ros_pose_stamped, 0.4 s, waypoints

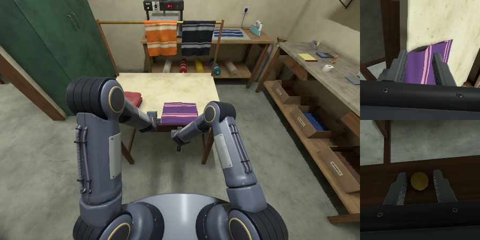R 608 1 715, 71 0 -71, 0 100 1, 41. L 586 151 870, 71 -1 -71, 71 0 71, 39. Base. Head 0 50. Camera 51 0 1509, 64 0 -77, 0 -100 0
right_pose: {position: {x: 0.6081, y: 0.0015, z: 0.7151}, orientation: {x: 0.001, y: 0.924, z: 0.002, w: 0.382}}
right_gripper: {position: 0.0410}
left_pose: {position: {x: 0.5862, y: 0.1514, z: 0.8695}, orientation: {x: 0.655, y: 0.652, z: 0.268, w: 0.272}}
left_gripper: {position: 0.0387}
base: {forward: 0.0000, left: 0.0000, turn_left: 0.000}
head: {pan: 0.000, tilt: 0.872}

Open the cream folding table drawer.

right_pose: {position: {x: 0.6081, y: 0.0015, z: 0.7151}, orientation: {x: 0.000, y: 0.923, z: -0.003, w: 0.385}}
right_gripper: {position: 0.0150}
left_pose: {position: {x: 0.5857, y: 0.1520, z: 0.8700}, orientation: {x: 0.655, y: 0.652, z: 0.268, w: 0.272}}
base: {forward: 0.0004, left: -0.0005, turn_left: 0.000}
head: {pan: 0.002, tilt: 0.871}
